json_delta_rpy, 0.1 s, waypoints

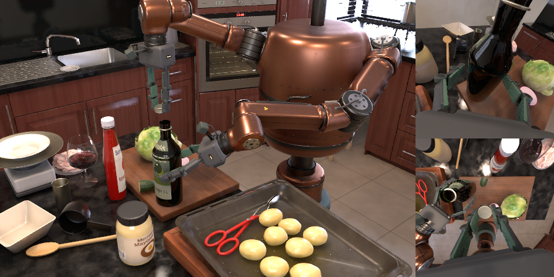R 487 -482 306, 0 1 -100, -50 -87 -1, 35. L 582 -437 142, -1 -87 -50, -100 1 0, 106. Camera 1574 -157 766, -88 -15 -46, -16 99 -1

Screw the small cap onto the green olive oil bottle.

{"right": {"position": {"x": 78.6, "y": 34.6, "z": 38.0}, "rotation": {"roll": -0.7, "pitch": -0.1, "yaw": -0.5}, "grip": 0.15}, "left": {"position": {"x": 0.2, "y": -7.3, "z": -7.5}, "rotation": {"roll": -0.1, "pitch": -0.3, "yaw": 0.2}, "grip": 0.44}}
